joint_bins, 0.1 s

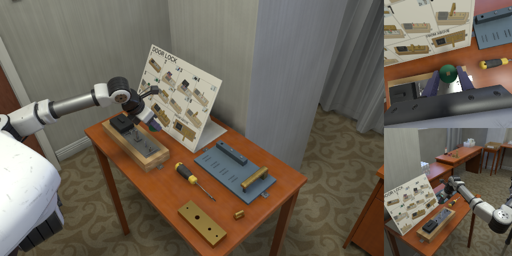R joints -70 88 81 117 100 75 -28, 761 52 142, 44 -16 -89, -34 -94 0, 42. Torso joints 628. Base. Camera 79 -504 865, 65 38 -65, 48 -88 -4

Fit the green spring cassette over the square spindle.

119 123 127 127 128 129 139 75 128 128 128 128
